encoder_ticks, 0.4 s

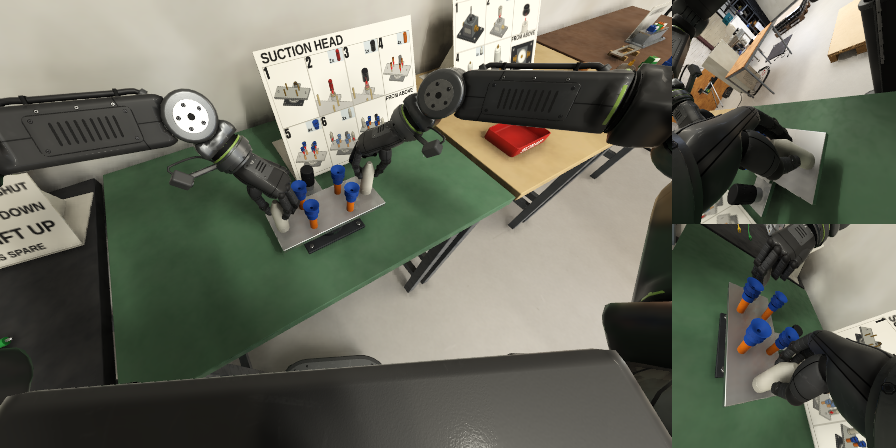R joints 105 46 -112 103 117 -44 -33, 502 -101 120, 0 0 -100, 23 97 0, 18, tips 10 26 104, 21 56 105, 4 55 105, -8 36 47, -18 35 43. L joints 102 48 -107 112 125 -55 -56, 413 90 121, 0 0 -100, 29 96 0, 19, tips 16 -26 104, 19 -57 106, 5 -57 105, -9 -36 47, -18 -35 43. Torso joints 702. Base. Camera 124 -5 509, 54 -4 -84, -7 -100 0
3237,2568,774,3215,3382,1552,1673,18,10,26,104,21,56,105,4,55,105,-8,36,47,-18,35,43,3203,2598,832,3326,3468,1420,1406,19,16,-26,104,19,-57,106,5,-57,105,-9,-36,47,-18,-35,43,702,0,0,2048

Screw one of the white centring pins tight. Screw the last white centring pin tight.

3242,2567,772,3218,3378,1556,1685,2,26,58,86,17,36,98,4,40,98,-8,36,47,-18,35,43,3299,2639,727,3438,3286,1596,1784,21,16,-25,104,19,-59,106,6,-58,105,-9,-36,47,-18,-34,44,701,0,0,2048
